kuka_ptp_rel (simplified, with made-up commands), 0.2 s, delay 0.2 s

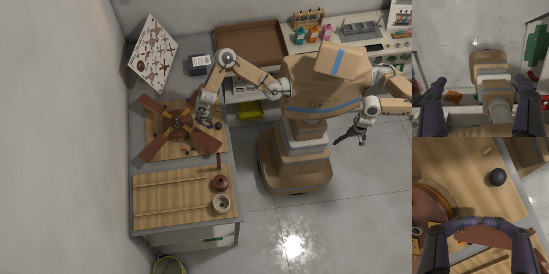R joints 40 136 -74 110 -54 24 24, 55 -641 109, 0 -1 -100, 59 81 0, 6, tips 0 -13 130, 0 10 131. L joints 115 9 -88 119 -84 23 -68, 282 93 152, 0 0 -100, 0 -100 0, 126, tips 0 75 146, 0 -74 147. Torso joints 455. Base. Camera 972 -636 1754, -46 -1 -89, 11 99 -7

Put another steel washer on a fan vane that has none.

R: PTP_REL {A1 -6.37, A2 -2.05, A3 -2.11, A4 -8.58, A5 6.01, A6 5.77, A7 -26.31}
R: GRIP(0.0)
L: PTP_REL {A1 0.00, A2 0.09, A3 0.03, A4 0.13, A5 0.01, A6 -0.01, A7 0.04}
